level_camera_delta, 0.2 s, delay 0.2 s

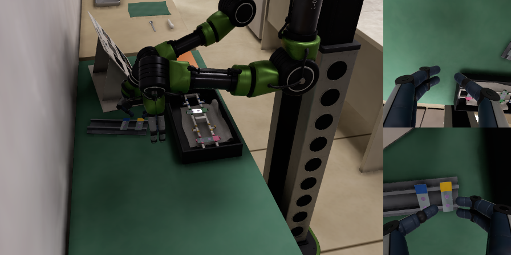R -198 812 1146, 5 100 0, 100 -5 -4, 29, tips 0 -24 130, 12 22 131, -12 23 131. L -102 665 856, 0 100 0, -20 0 98, 26, tips 0 22 145, 12 -21 146, -12 -21 147. Base. Camera 864, 0 60 80, 100 0 0

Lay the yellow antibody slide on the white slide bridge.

R501529501500500500501t500500500i500500500m500500500 L500500500500500500499t500500500i500500500m500500500 B500500500
